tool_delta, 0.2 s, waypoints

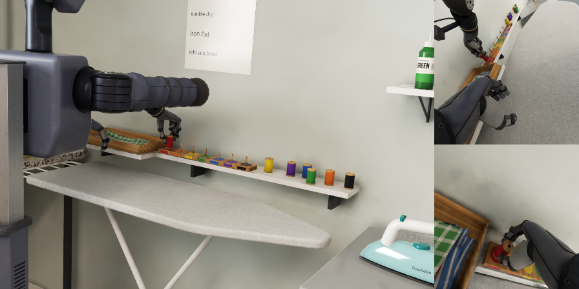R -164 376 1989, 12 98 15, 66 -19 72, 24, tips 15 26 124, 23 65 125, 6 66 125, -10 43 56, -22 42 51. L -439 421 1912, 9 100 2, -99 9 -13, 45, tips 15 -17 124, 21 -77 125, 4 -76 126, -13 -78 122, -28 -79 109. Base. Camera 1403, 1 19 98, 100 -7 0

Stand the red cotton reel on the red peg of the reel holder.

R500500502500500500486t502514497i499494499m501494498r500500500l501500500 L500500500500500500501t500500500i500500500m500500500r500500500l500500500 B500500500
